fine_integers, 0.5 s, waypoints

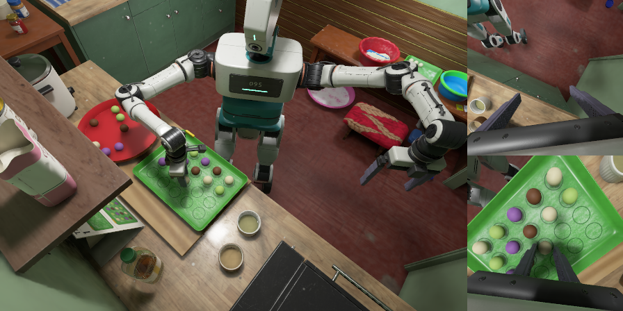R 473 -232 72, 0 0 -100, 99 12 0, 44. L 499 441 271, 0 0 -100, 0 100 0, 128. Base. Camera 918 -14 989, -53 -4 -85, -12 99 4
47260,-23176,7234,-20789,-23490,-13,4376,49898,44099,27069,-2,-31414,-3,12800,0,0,0

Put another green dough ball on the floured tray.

41156,-30886,10375,-21815,-22588,43,4376,49864,44120,27077,0,-31419,0,12800,-19,1,0
